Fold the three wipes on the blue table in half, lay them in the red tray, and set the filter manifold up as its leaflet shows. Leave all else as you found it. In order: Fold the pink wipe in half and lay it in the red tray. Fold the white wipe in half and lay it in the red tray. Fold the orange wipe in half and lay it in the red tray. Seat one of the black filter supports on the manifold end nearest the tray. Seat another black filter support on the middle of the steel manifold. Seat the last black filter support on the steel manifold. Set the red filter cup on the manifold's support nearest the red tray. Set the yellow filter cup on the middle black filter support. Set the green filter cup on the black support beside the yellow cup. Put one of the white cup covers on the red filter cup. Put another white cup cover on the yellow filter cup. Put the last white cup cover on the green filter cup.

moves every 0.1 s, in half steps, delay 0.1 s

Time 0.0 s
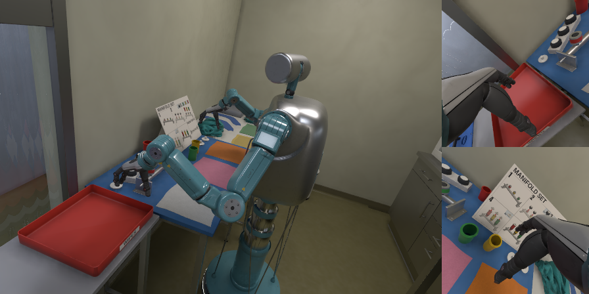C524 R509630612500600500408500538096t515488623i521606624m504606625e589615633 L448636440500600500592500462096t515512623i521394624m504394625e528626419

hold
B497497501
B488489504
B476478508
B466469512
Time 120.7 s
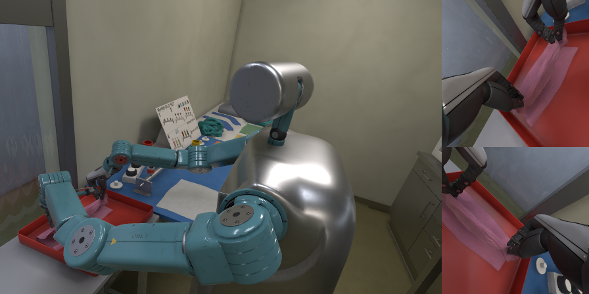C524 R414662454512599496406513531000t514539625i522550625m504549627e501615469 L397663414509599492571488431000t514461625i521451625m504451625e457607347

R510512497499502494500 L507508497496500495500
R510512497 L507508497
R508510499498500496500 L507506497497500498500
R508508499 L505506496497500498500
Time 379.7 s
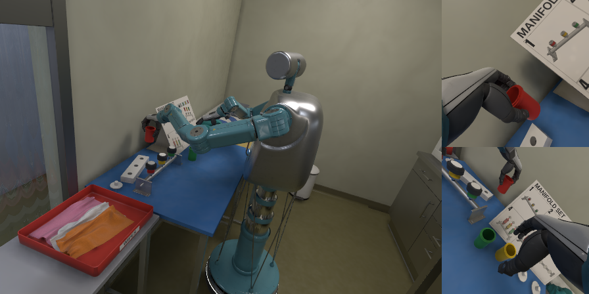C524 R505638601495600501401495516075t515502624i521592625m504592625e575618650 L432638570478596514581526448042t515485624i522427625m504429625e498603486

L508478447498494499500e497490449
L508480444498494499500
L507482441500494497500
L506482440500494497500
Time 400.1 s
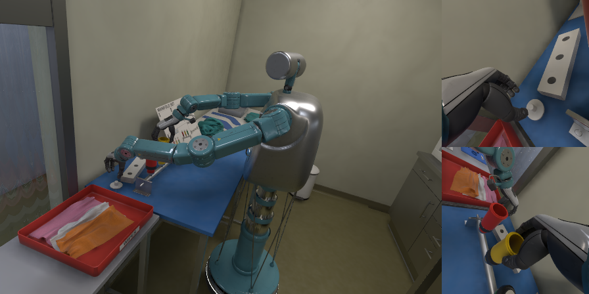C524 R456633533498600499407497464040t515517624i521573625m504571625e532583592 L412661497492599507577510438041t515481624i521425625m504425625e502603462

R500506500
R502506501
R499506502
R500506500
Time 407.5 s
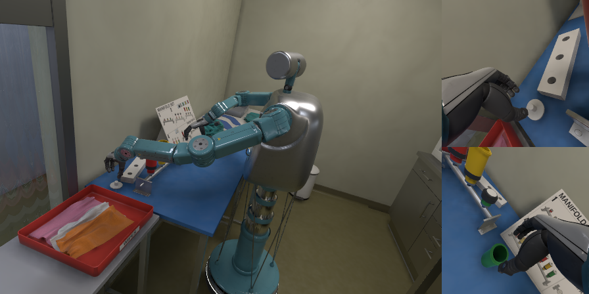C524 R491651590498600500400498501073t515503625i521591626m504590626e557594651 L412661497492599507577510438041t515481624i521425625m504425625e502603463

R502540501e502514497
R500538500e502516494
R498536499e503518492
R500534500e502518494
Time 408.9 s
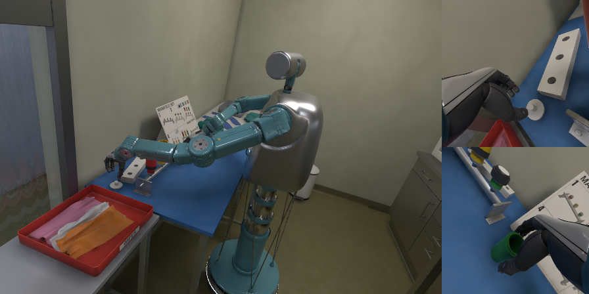C524 R491666590498600500400498501073t515503625i521591626m504590626e558601649 L412661497492599507577510438041t515481624i521425625m504425625e502603462

hold
Rt500504500i500496500m500495500
Rt500504500i500496500m500495500
Rt500504500i500496500m500495500
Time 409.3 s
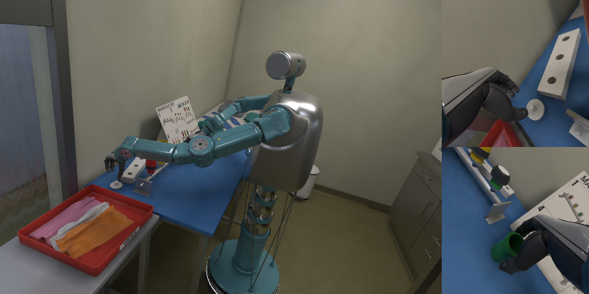C524 R491666590498600500400498501062t516508625i521585626m504583626e558601649 L412661497492599507577510438041t515481624i521425625m504425625e502603462

Rt500504500i500496500m500495500
Rt500504500i500496500m500495500
Rt500504500i500495500m500495500
Rt500504500i500495500m500494500
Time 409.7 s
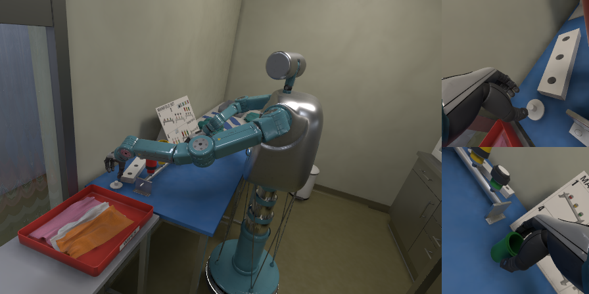C524 R491666590498600500400498501052t516512625i521580626m504577626e558601649 L412661497492599507577510438041t515481624i521425625m504425625e502603462

Rt500504500i500495500m500494500
Rt500504500i500495500m500494500
Rt500504500i500495500m500494500
Rt499500500i500494500m500499500
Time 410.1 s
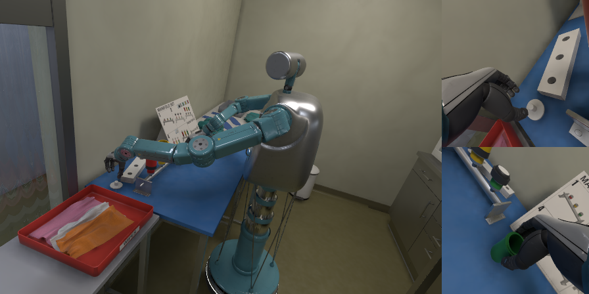C524 R491666590498600500400498501044t516514625i521575626m504571626e558601649 L412661497492599507577510438041t515481624i521425625m504425625e502603462

Rt500507499i500496499m500498499
Rt501516497i500493498m500496498
Rt502523496i500489498m500494498
Rt502520496i500488498m500494498
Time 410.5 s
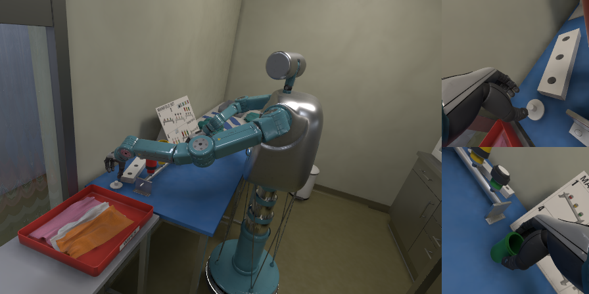C524 R491666590498600500400498501041t515517624i521575625m504571625e558601649 L412661497492599507577510438041t515481624i521425625m504425625e502603462

Rt501520496i500486497m500492498
Ri499485497
hold
Rt502517497i499488497m501494498
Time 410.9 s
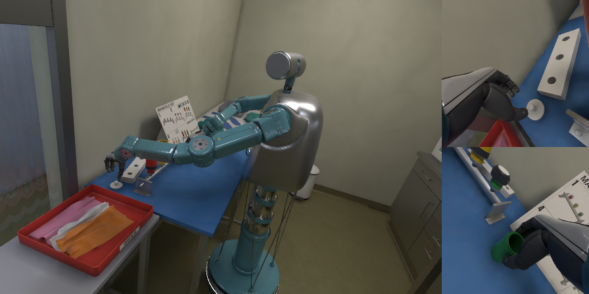C524 R491666590498600500400498501041t515517624i521574625m504570625e558601649 L412661497492599507577510438041t515481624i521425625m504425625e502603462

Rt501514498i499490498
hold
Rm500495499
Rt501515498
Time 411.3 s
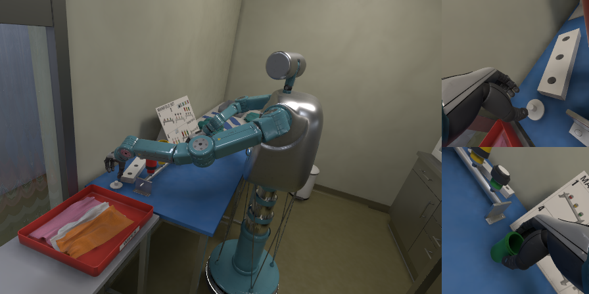C524 R491666590498600500400498501041t515516624i521574625m504570625e558601649 L412661497492599507577510438041t515481624i521425625m504425625e502603462

hold
hold
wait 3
R500490500
R500480500
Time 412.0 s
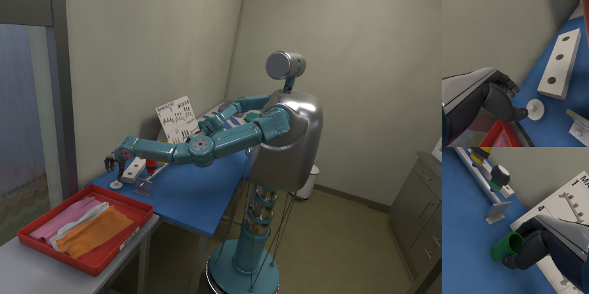C524 R492666590498600500400498501041t515516624i521574625m504570625e558601649 L412661497492599507577510438041t515481624i521425625m504425625e502603462

R500472500
R500470500
R500466500
R498460499
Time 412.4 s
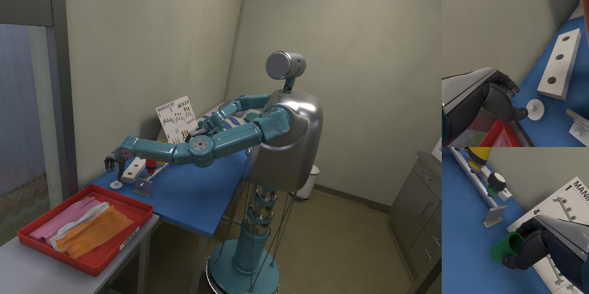C524 R491659590498600500400498501041t515516624i521574625m504570625e557598650 L412661497492599507577510438041t515481624i521425625m504425625e502603462

R498456499
R498454496e492472504
R498454496e492470504
R495452494e490474500
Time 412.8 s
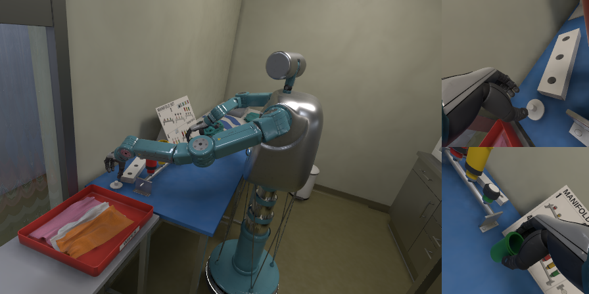C524 R491650590498600500400498501041t515516624i521574625m504570625e556593651 L412661497492599507577510438041t515481624i521425625m504425625e502603463

R491452489500498500500e488476496
R486452482500496500500e481474489
R479454475500496500500
R473456469500496500500
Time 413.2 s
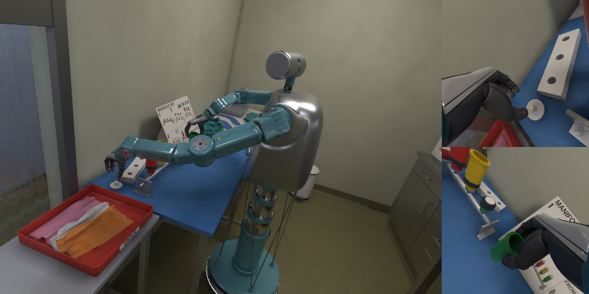C524 R487639585498600500400498499041t515516624i521574625m504570625e552588649 L412661497492599507577510438041t515481624i521425625m504425625e502603463

R470462464500494500500
R470468464500494500500
R469474461500494500500
R469476461500494500500
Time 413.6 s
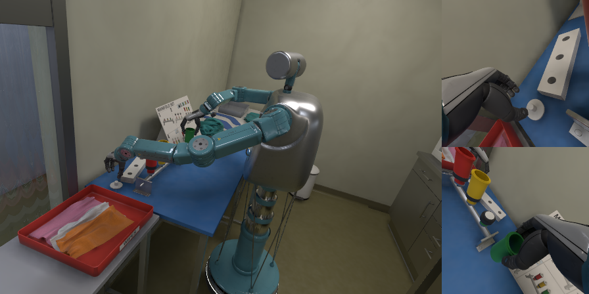C524 R481632577498600500400498494041t515516624i521574625m504570625e546584642 L412661497492599507577510438041t515481624i521425625m504425625e502603463

R467480460
R466484458499496502500e473486459
R466488458499494502500
R467490460500494500500
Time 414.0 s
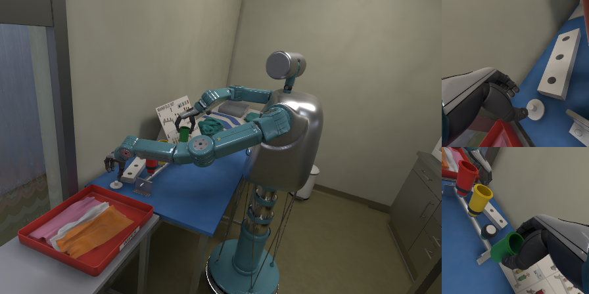C524 R475630570498600500400498491041t515516624i521574625m504570625e541582634 L412661497492599507577510438041t515481624i521425625m504425625e502603463

R469494461500496500500
R470498464499496502500
R471502465
R474504467500498500500
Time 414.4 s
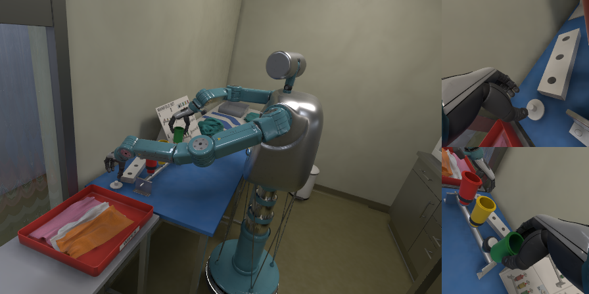C524 R468629562498600500401498489041t515516624i521574625m504570625e537582625 L412661497492599507577510438041t515481624i521425625m504425625e502603463

R478504472
R483506478500498500500
R488514486
R490518493
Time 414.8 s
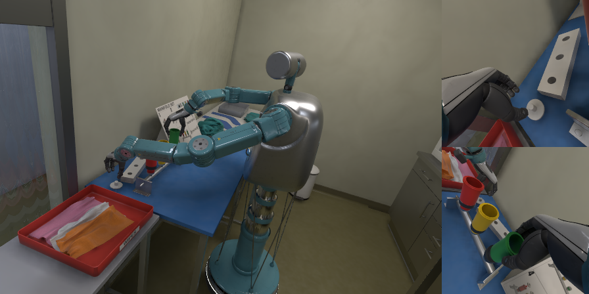C524 R464631557499600500401499487041t515516624i521574625m504570625e535582619 L412661497492599507577510438041t515481624i521425625m504425625e502603463

R495514497
hold
hold
hold
hold
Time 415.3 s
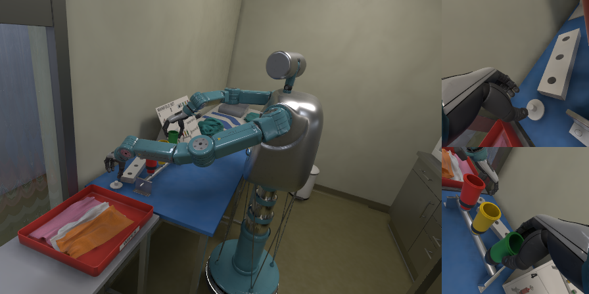C524 R464632557498600500401498487041t515516624i521574625m504570625e535584618 L412661497492599507577510438041t515481624i521425625m504425625e502603463

hold
R500502500
R500504500502500501500
R500504503
R502504501
R500506500
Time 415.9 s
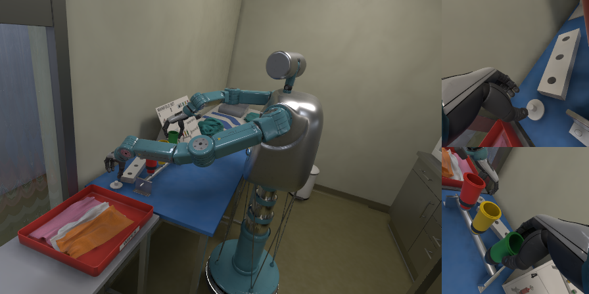C524 R464633557498600501401498487041t515516624i521574625m504570625e535584618 L412661497492599507577510438041t515481624i521425625m504425625e502603463

R500506500501500498500
R500506500
R500506500
R500506500
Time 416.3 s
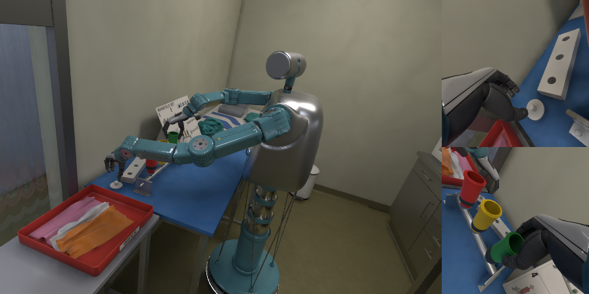C524 R464635557499600501401499488041t515516624i521574625m504570625e535584617 L412661497492599507577510438041t515481624i521425625m504425625e502603463

R500506500
R500506500
R500506500
R500506500
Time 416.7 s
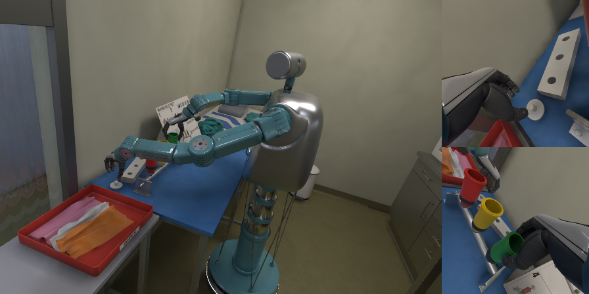C524 R464636557499600501401499487041t515516624i521574625m504570625e535585617 L412661497492599507577510438041t515481624i521425625m504425625e502603463

R500506500
R500506500
R500506500
R500504500
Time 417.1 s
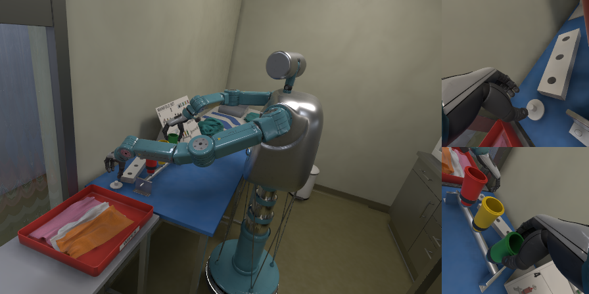C524 R464637557499600501401499487041t515516624i521574625m504570625e535586617 L412661497492599507577510438041t515481624i521425625m504425625e502603463

R500504500
Re499494502
hold
Rt502517497i499489498m501494498
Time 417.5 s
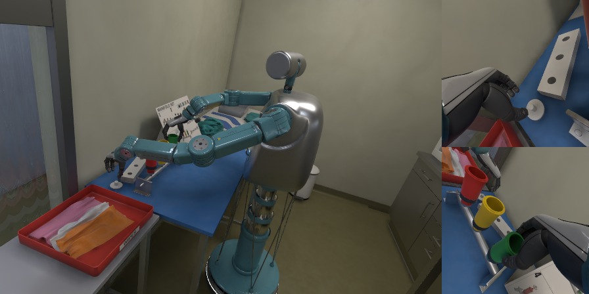C524 R464638557498600501401499488041t515516624i521574625m504570625e535585617 L412661497492599507577510438041t515481624i521425625m504425625e502603463

Rt502519497i499488498
Rt502521496i500486498m501493498
hold
hold
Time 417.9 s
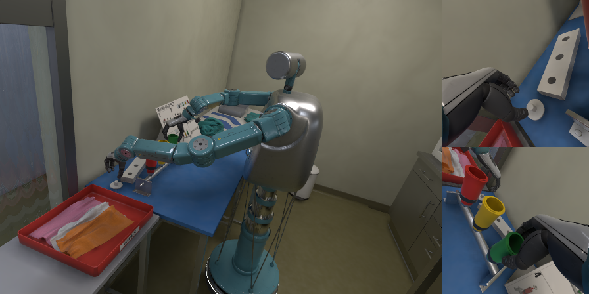C524 R464638557498600501401499488041t516516624i521574626m504570625e535585617 L412661497492599507577510438041t515481624i521425625m504425625e502603462

Rt501511499i499493499m500497499
R500504500t500501500i499500500m499500500
Rt500499500i499501500m500501500
Rt500499500i500502500m500502500
Rt500498500i500502500m501503500
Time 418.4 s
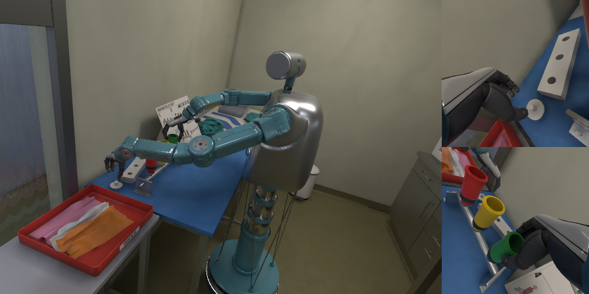C524 R464638557499600501401499488044t516514624i520575626m504571625e535585617 L412661497492599507577510438041t515481624i521425625m504425625e502603463

Rt500497500i500503500m500503500
Rt500492500i500508500m500512500
Rt500488500i500513500m500516500
Ri501512500m500515500
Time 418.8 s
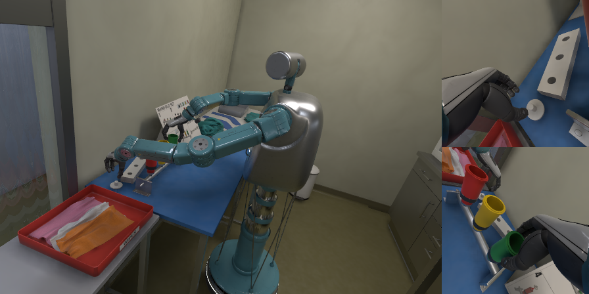C524 R464638557499600501401499488056t516510625i520581626m504579626e535585617 L412661497492599507577510438041t515481624i521425625m504425625e502603462

Rt500495500
hold
hold
Rt500501500
hold
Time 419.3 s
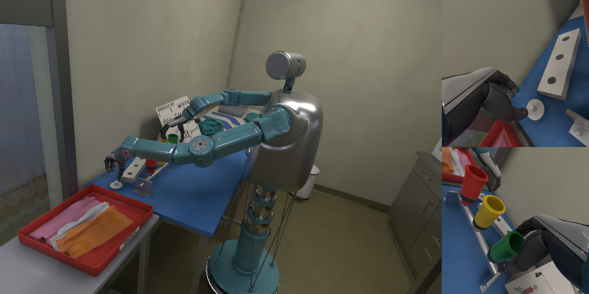C524 R464638557499600501401499487073t515503625i521591626m504591626e535585617 L412661497492599507577510438041t515481624i521425625m504425625e502603462

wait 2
R500496500
R500492500
R500486500
R500480500
R500472500
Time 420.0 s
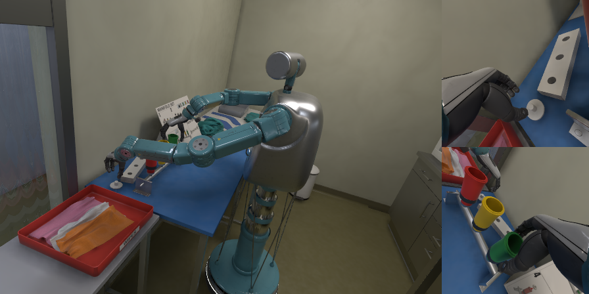C524 R464636557499600501401499488073t515503625i521591626m504591626e535584617 L412661497492599507577510438041t515481624i521425625m504425625e502603462

R500466500
R500462500
R500460500
R500468500
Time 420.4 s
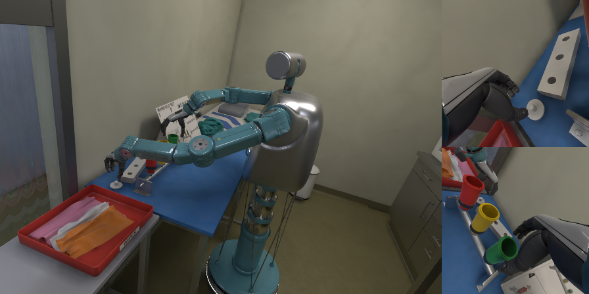C524 R464629557498600501401499487073t515503625i521591626m504591626e534580618 L412661497492599507577510438041t515481624i521425625m504425625e502603463

R500484500
R500496500
hold
hold
R505492511500502500500t500505500i500496500m500495500 L500502500
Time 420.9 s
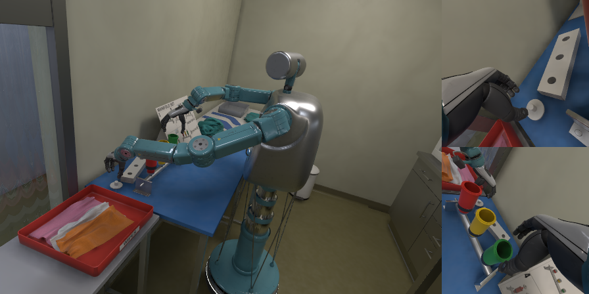C524 R464625557499600501401499487073t515503625i521591626m504591626e534579618 L412661497492599507577510438041t515481624i521425625m504425625e502603463

R512484521499504502500t500511500i500491500m500489500
R515482530499504502500t500511500i500490500m500488500 L502504501
R517488534497506500500t500511500i500490500m500489500e512490538 L502504501
R519494538498506499500t500503500i500496500m500495500 L502506501
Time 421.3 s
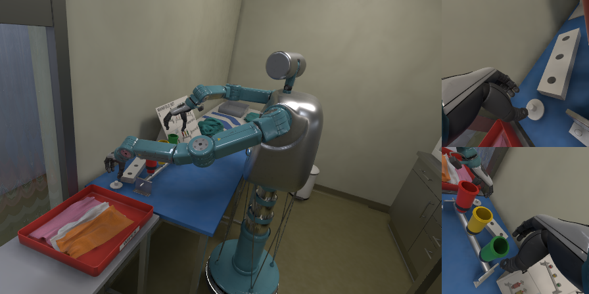C524 R466623562498600500401498490053t515513625i521582626m504580626e536578624 L413661497492599507577510438041t515481624i521425625m504425625e502603463

R522500545500506500500t500502500i500495500m500497500 L500506500
R523504551500506500500t500503500 L502508501
R525506555500506500500i500496499m500498499 L500506503
R527506559500506500500t500501500i500498500m500499500 L502508501
